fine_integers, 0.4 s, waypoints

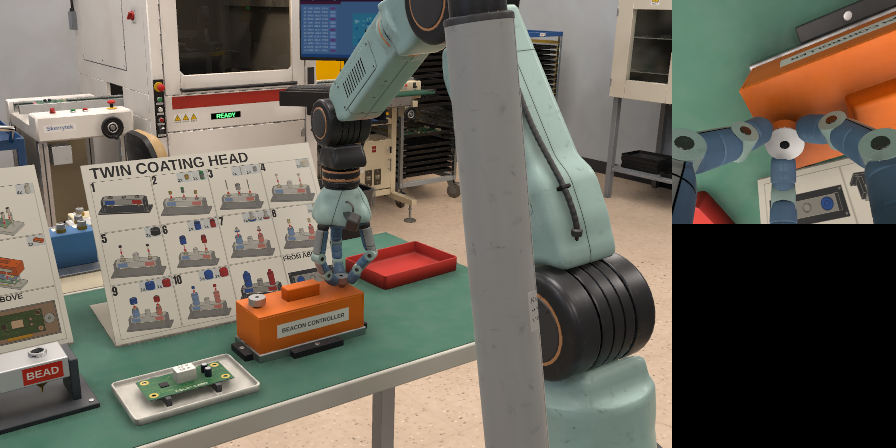R 433 -141 956, -1 0 -100, 91 41 -1, 20, tips 0 -17 146, 16 8 146, -16 9 146. Base. Camera -362 715 1394, 66 -70 -29, -73 -69 0
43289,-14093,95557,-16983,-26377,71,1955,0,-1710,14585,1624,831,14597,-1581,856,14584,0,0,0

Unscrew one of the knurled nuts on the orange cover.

43391,-14071,95640,-2742,-31269,96,576,0,-689,14130,236,129,13865,62,292,13787,-45,44,2
